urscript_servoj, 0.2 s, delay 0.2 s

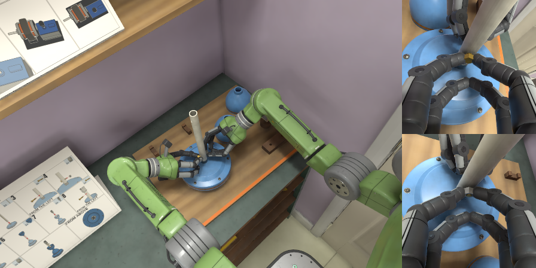R joints 2 -19 75 48 79 -101 25, 562 -31 964, 28 72 -63, 93 -4 36, 7, tips 18 -11 146, 18 12 146, -18 6 144, -18 -5 143. L joints 4 20 49 22 107 -136 64, 558 34 961, -22 -82 -53, -94 3 34, 6, tips 18 10 146, 18 -12 146, -18 -4 145, -18 5 144. Torso joints 731. Base. Camera 130 231 1786, 50 -28 -82, -63 -77 -12
servoj([0.0370, -0.3385, 1.3049, 0.8297, 1.3710, -1.7633, 0.4416]) # right
rq_move(240) # right
set_thumb([0.018, -0.011, 0.146]) # right
set_index([0.018, 0.012, 0.146]) # right
set_middle([-0.018, 0.006, 0.144]) # right
set_ring([-0.018, -0.005, 0.143]) # right
servoj([0.0765, 0.3420, 0.8514, 0.3887, 1.8709, -2.3685, 1.1178]) # left
rq_move(243) # left
set_thumb([0.018, 0.010, 0.146]) # left
set_index([0.018, -0.012, 0.146]) # left
set_middle([-0.018, -0.004, 0.145]) # left
set_ring([-0.018, 0.005, 0.144]) # left
set_torso([0.731])
set_base([0.000, 0.000, 0.0000])

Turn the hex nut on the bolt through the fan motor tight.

servoj([0.0376, 0.1496, 1.2274, 0.2453, 1.6041, -2.1782, 0.9719]) # right
rq_move(255) # right
set_thumb([0.019, 0.004, 0.139]) # right
set_index([0.018, -0.008, 0.136]) # right
set_middle([-0.018, -0.008, 0.136]) # right
set_ring([-0.018, 0.009, 0.136]) # right
servoj([0.0948, 0.0337, 0.9029, 0.8210, 1.7079, -2.0882, 0.6420]) # left
rq_move(255) # left
set_thumb([0.019, -0.018, 0.129]) # left
set_index([0.019, 0.031, 0.115]) # left
set_middle([-0.018, 0.032, 0.118]) # left
set_ring([-0.018, -0.031, 0.118]) # left
set_base([0.000, 0.000, 0.0003])
